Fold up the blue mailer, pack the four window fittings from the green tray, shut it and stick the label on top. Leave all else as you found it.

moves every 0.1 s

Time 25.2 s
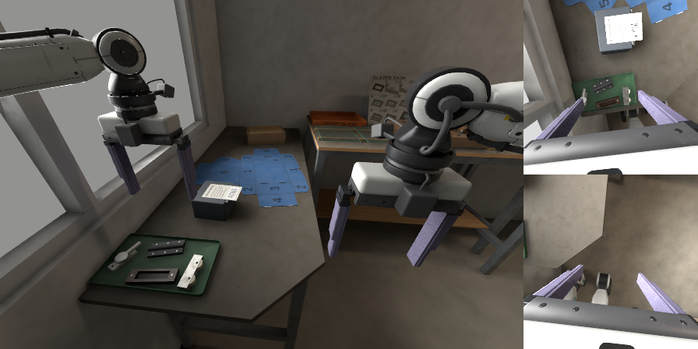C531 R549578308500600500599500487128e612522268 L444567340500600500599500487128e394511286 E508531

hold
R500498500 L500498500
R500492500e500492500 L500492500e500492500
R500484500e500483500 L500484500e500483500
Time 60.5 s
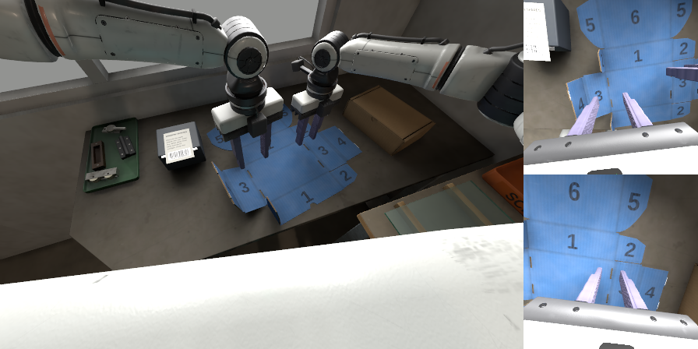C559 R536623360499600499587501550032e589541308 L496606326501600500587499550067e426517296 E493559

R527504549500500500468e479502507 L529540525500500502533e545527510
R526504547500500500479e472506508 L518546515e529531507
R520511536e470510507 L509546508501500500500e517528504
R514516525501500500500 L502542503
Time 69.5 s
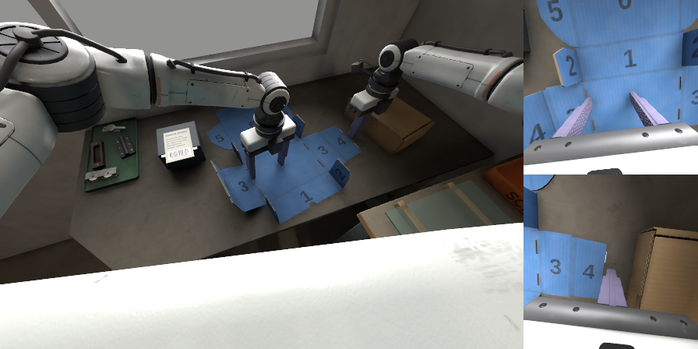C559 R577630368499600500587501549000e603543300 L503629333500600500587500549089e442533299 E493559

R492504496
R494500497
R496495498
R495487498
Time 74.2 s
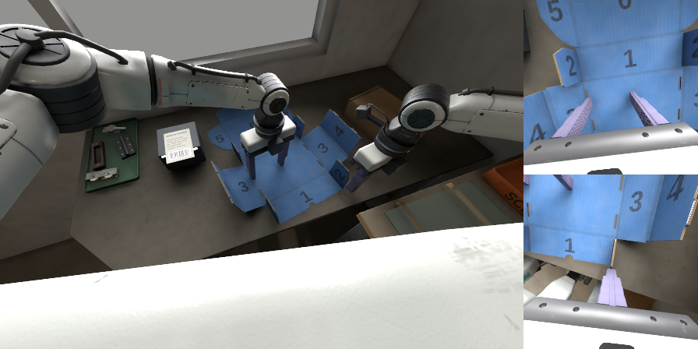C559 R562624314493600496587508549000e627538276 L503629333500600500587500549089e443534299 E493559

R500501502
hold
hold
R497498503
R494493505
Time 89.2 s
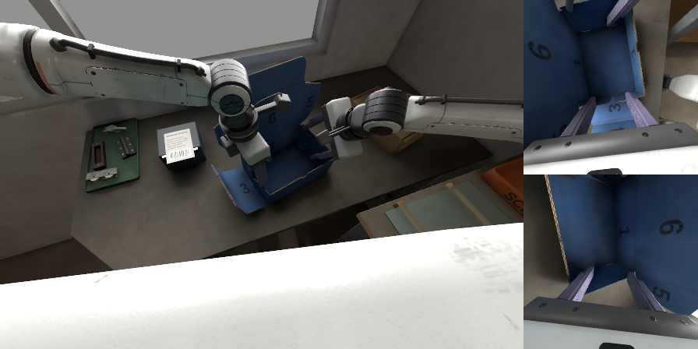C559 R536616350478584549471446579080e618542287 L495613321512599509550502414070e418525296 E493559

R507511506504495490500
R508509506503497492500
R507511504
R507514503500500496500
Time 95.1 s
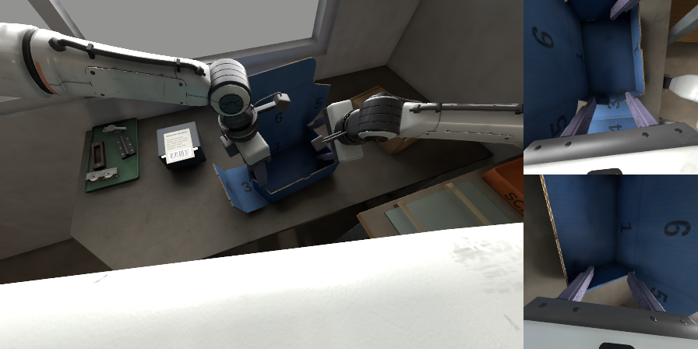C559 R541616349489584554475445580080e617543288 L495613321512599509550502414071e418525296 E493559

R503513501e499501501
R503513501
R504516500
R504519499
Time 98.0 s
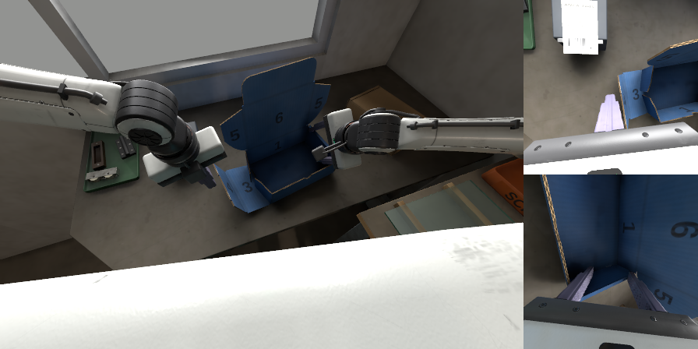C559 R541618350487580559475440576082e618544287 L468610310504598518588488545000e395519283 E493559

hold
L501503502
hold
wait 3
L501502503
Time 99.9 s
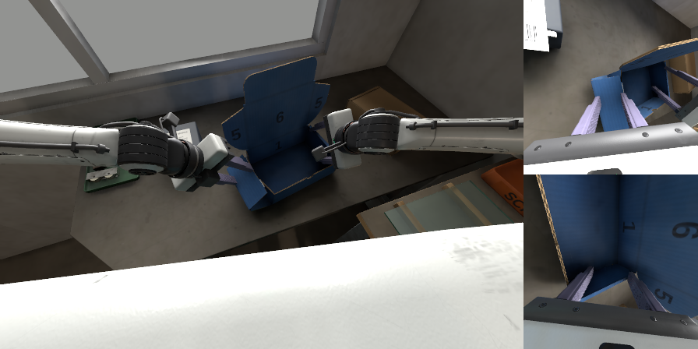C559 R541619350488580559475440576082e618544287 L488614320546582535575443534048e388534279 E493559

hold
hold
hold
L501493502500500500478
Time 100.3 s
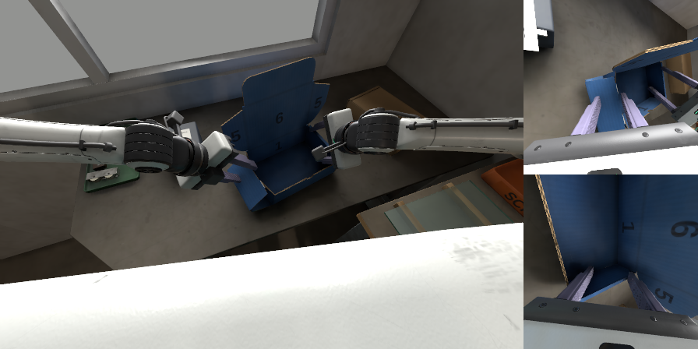C559 R541619350488580559475440576082e618544287 L489613321547581535574442534048e389534280 E493559

L501483502499500501460
L500478500495499506460
L500478497489498513464
L499486494482498522500
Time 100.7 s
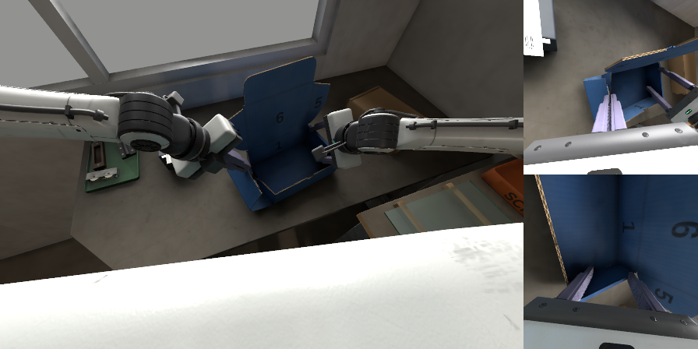C559 R541619350488580559475440576082e618545287 L489604320539588529579452539000e393525283 E493559

L497495490477498528500
L498500491481498523500e554480523
L498503496488499514500
L497505502495499507500
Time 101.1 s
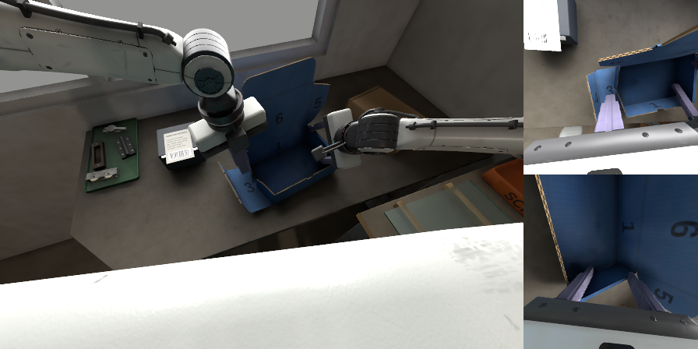C559 R541619350488580559475440576082e618545287 L488603317508600504587491549000e414516293 E493559

L498506504
L499504503500500500500
hold
hold
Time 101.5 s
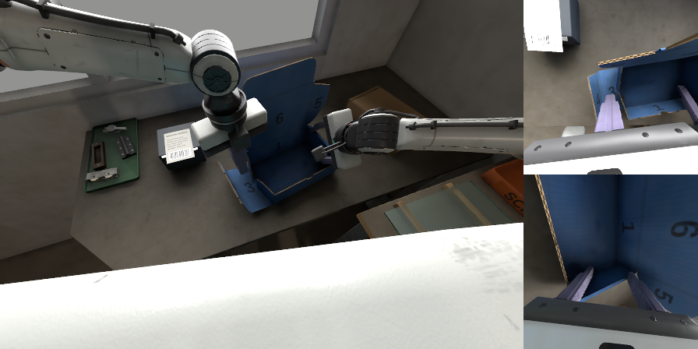C559 R541619350488580559475440576082e618545287 L488605317506600503587493549000e415516293 E493559

hold
L506516492
L511530484
L511534487
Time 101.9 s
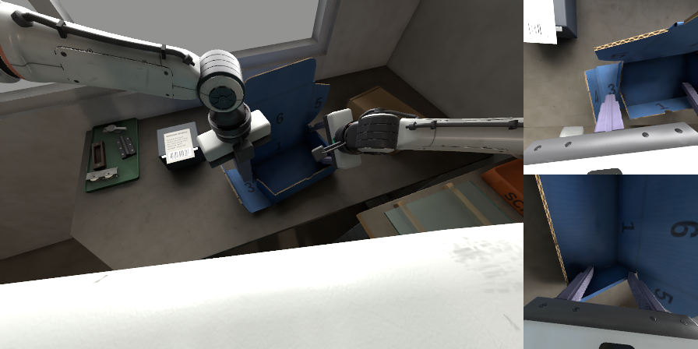C559 R541619350488580559475440576082e618545287 L490611313506600503587493549000e417519295 E493559

L509531495
L513520504
L519508510e518504505
L520501513
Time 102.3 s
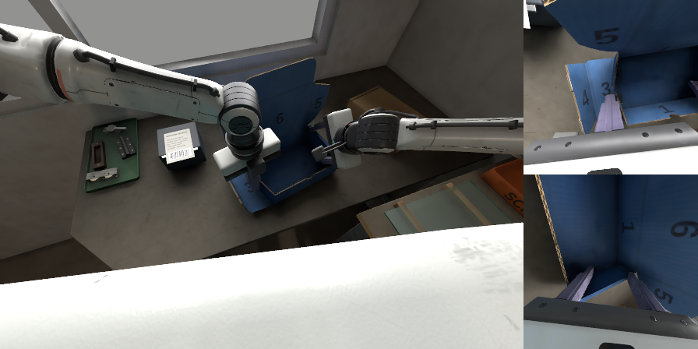C559 R541619350488580559475440576082e618545287 L496619313506600503587493549000e424524297 E493559

L517501512
L511501507
L501501502
L485501496
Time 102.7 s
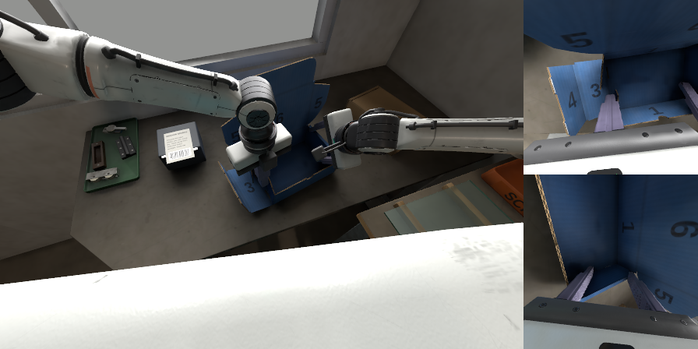C559 R541619350488580559475440576082e618544287 L500619316506600503587493549000e428525298 E493559

L471501494
L470501506
L479501520
L495501522e500500500
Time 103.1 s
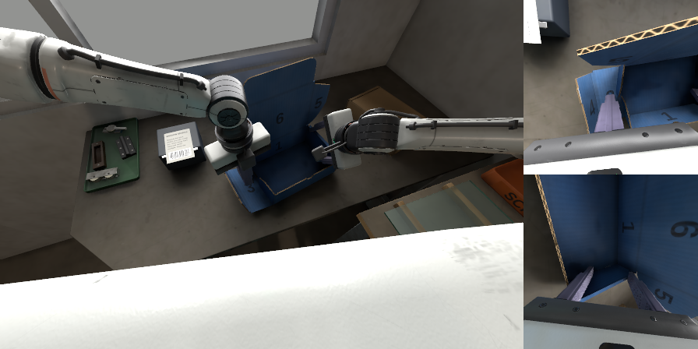C559 R541619350488580559475440576082e618544287 L489619318506600504587493549000e418525296 E493559

L510501518
L518501514
L518502512
L511502508
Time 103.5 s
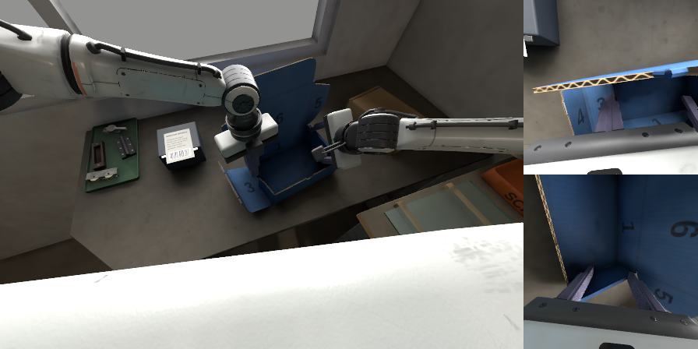C559 R541619350488580559475440576082e618544287 L495619324506600503587493549000e425526298 E493559

L502500502
L490494492
L480488484
L483484485
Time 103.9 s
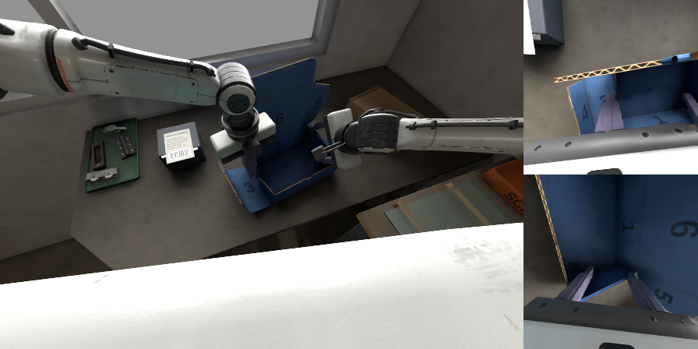C559 R541619350488580559475440576082e618545287 L491616321506600504587493549000e420524296 E493559

L491480490500500500500e486482493
L491470490507500501500
L484464488513501500510
L474473486513501496507
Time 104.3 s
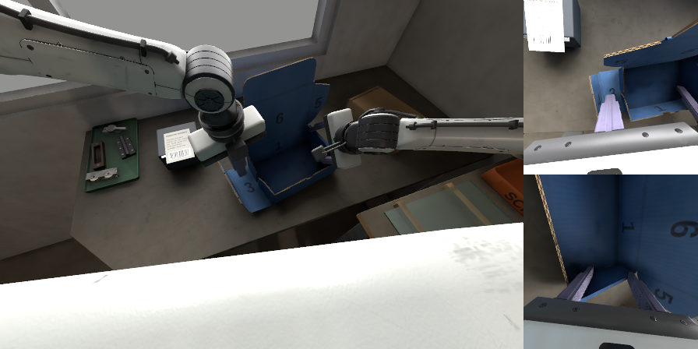C559 R541619350488580559475440576082e618544287 L485603315506599515587487547000e412513291 E493559

L467489485510501491509
L465504486507502488500
L469515488505502489512
L481527493504501492500e465523475
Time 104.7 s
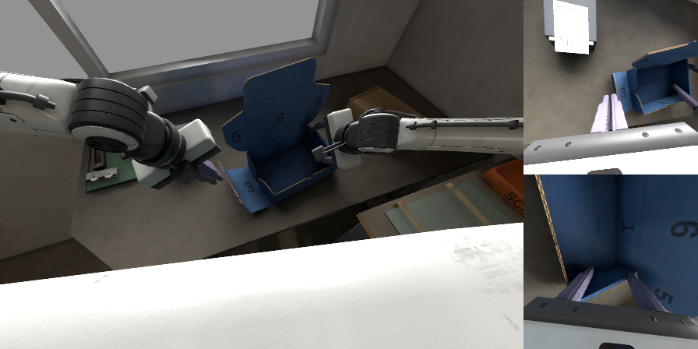C559 R541619350488580559475440576082e618544287 L471603309522594528584468543012e387516275 E493559

L494534499503501494500e484524490
L504535504501501496500e500525504
L509531507501500498500e506520511
L511520507e509515512
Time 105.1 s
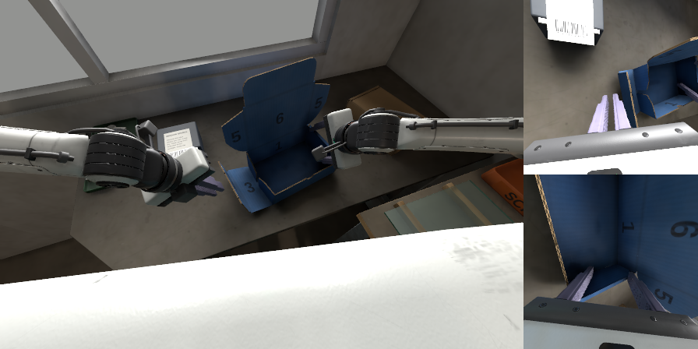C559 R541619350488580559475440576082e618544287 L471617309529591531582460540012e384526275 E493559

L509511506500500500503e510508510
L505505505
hold
hold
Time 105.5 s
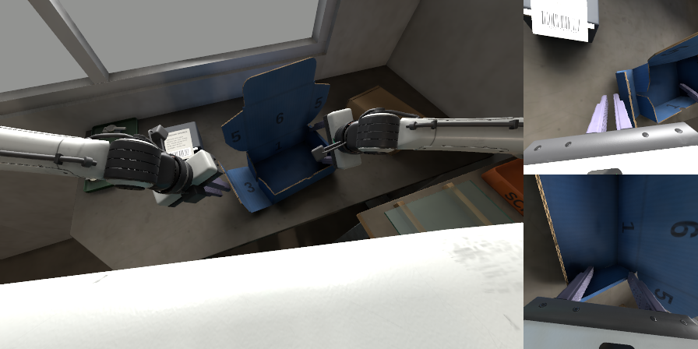C559 R541619350488580559475440576082e618544287 L474620310529591531582460540015e387528278 E493559

hold
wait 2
L508500505500500499517
L516499509500500498533
L516494510500500497500
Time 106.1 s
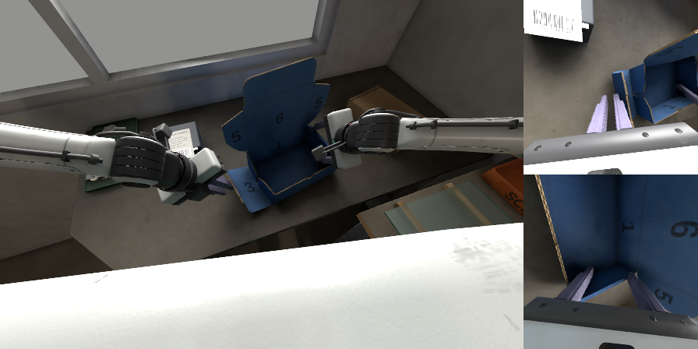C559 R541619350488580559475440576082e618544287 L477619312530590531582459540015e389529280 E493559

L513489509501500495500
L515490511503501492500
L519494513504502489500
L524497515504501490500e502509503
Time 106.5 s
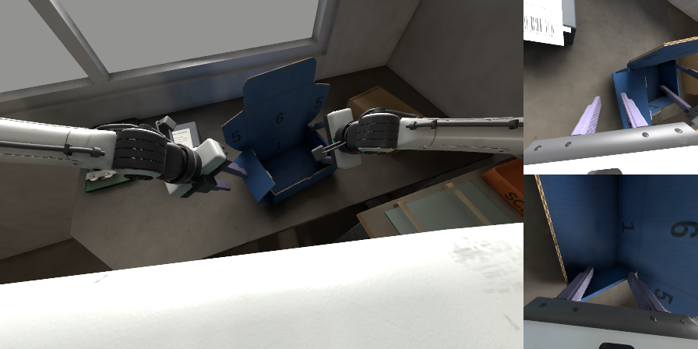C559 R541619350488580559475440576082e618544287 L484615316541585534577448537048e388531279 E493559

L525498516503501493500e510508509
L517500511e507507507
L506502504500500499500e502505502
L500503501e500501500
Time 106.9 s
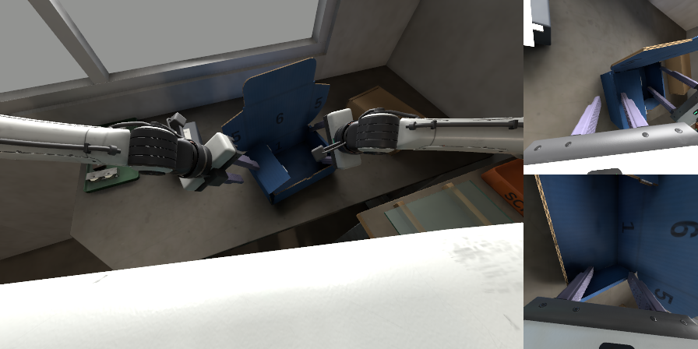C559 R541619350488580559475440576082e618544287 L491613320547580536573442535048e390533281 E493559

Le500500500
hold
hold
L513502502506511506500
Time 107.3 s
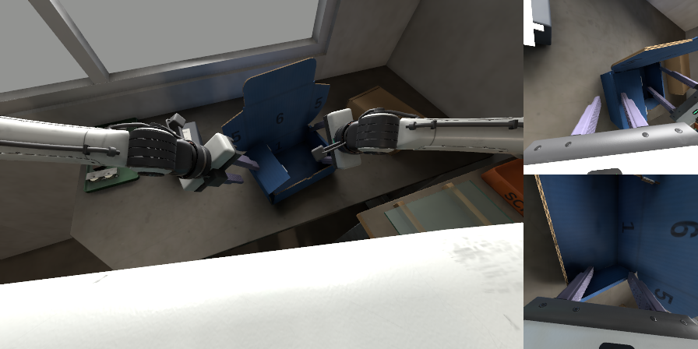C559 R541619350488580559475440576082e618544287 L491613321547580537574441532048e390533281 E493559

L525501503512522511504
L524502505513526514500e532480521
L515504507511524516512e532472518
L509507507504515518500
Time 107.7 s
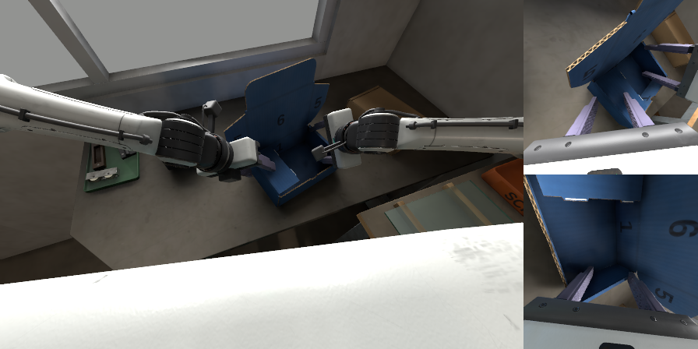C559 R542619350488580559475440576082e618544287 L500613323543583535590457494060e403525289 E493559

L505510504497505521510
L500511502497509529500
L496509502499519536510
L494505501500522540500
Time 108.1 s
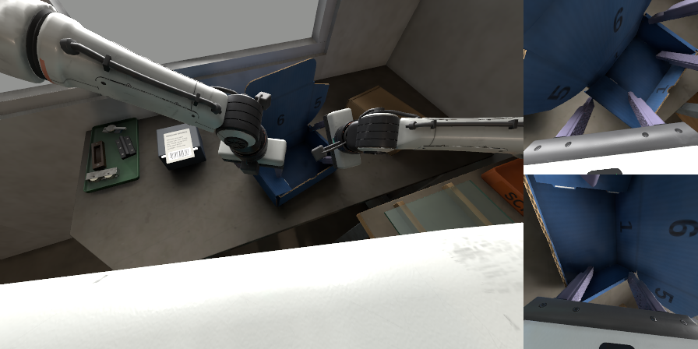C559 R541619350488580559475440576082e618544287 L500616324507596528597500476081e428514296 E493559

L492503500501522541500
L490500499505521536500e557504499
L491496500509520528500e535514500
L495498500505519520500e515521503
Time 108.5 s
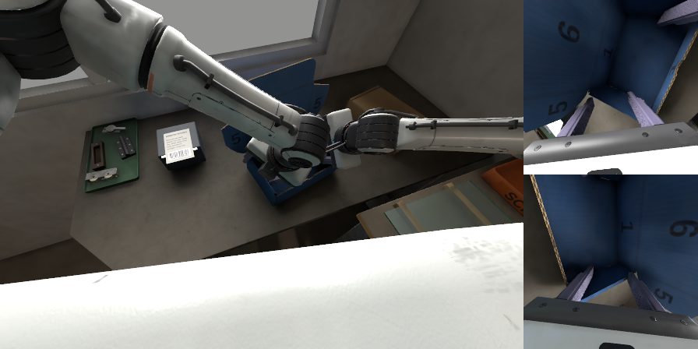C559 R541619350487580559475440576082e618545287 L498615324472587541574546452080e452515296 E493559

L498502499499518515500e505522504
L498505499495513512500e504520503
L497508498493507511500e507516501
L496510497492503510500e510516500
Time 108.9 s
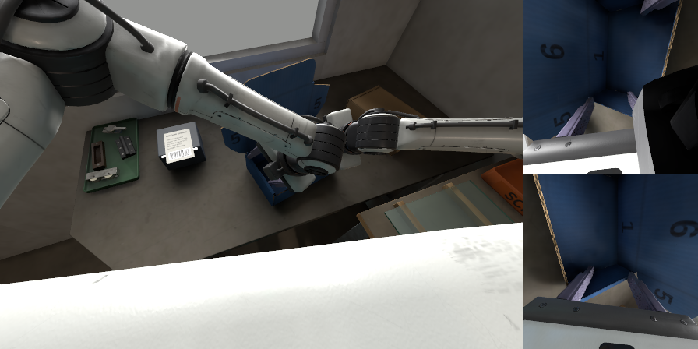C559 R541618350487580559475440576082e618544287 L499615325465584542558554439079e455522297 E493559

L496512497493502509500e509517500
L496512497495501506500e504517501
L497510499e501514501
L497513499498500501500e497516502
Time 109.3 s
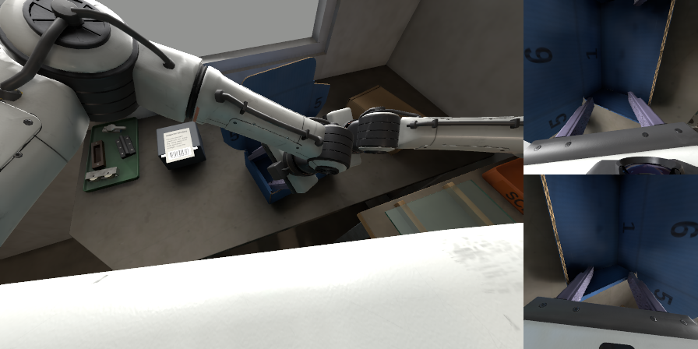C559 R541618350487580559475440576082e618544287 L499616324460583539554556437082e458527297 E493559

L498517498e497519502
L498521497e497518502
L499524496e496518501
L499523496e494515502
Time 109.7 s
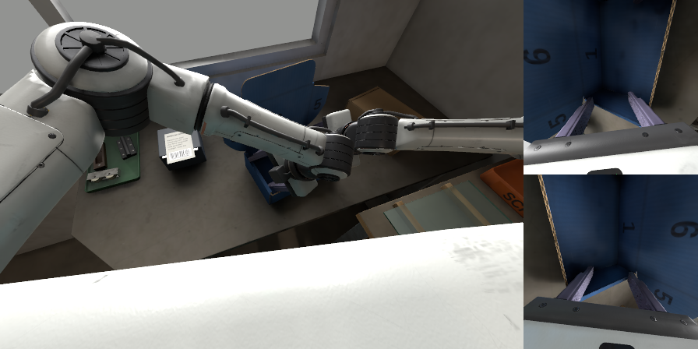C559 R541619350487580558475440576082e618545288 L499619325458581541552559438082e459533298 E493559

hold
hold
hold
L495512500494502496500
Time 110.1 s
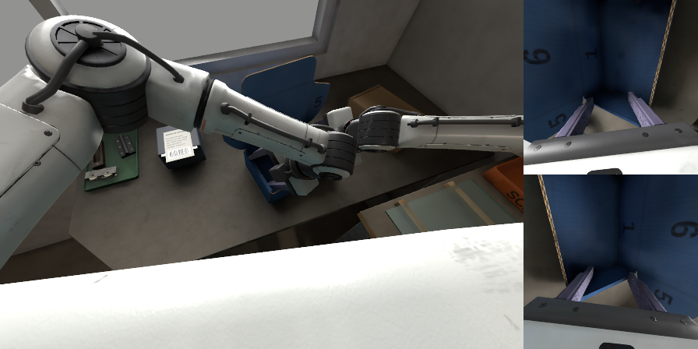C559 R541617350487580559475440576082e618544288 L499617325457580541552559438082e459531298 E493559

L491502504494504496500
L489500504
L490500503
L493502501
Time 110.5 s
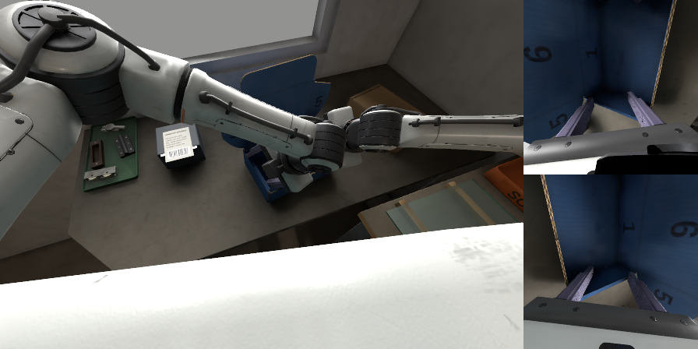C559 R540617349486580558476440576082e618544287 L497615325462583540551555434081e454529298 E493559

L495504500
L495507499
L496510498
L497514498
